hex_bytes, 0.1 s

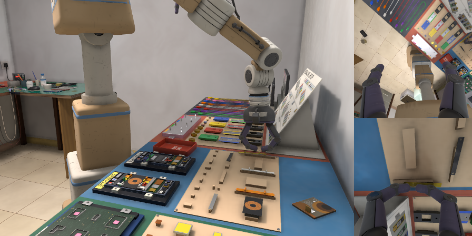R 257 326 820, 7 100 -6, -91 8 41, 10, tips 0 -14 130, 0 13 130. L 29 -142 1275, 0 100 0, 42 0 -91, 126, tips 0 75 146, 0 -74 147. Base. Camera 1145, 0 26 97, 100 0 0

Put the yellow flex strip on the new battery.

7FE801805800800800EC5800800800800800800800800800800800800000800800800800800800800800800
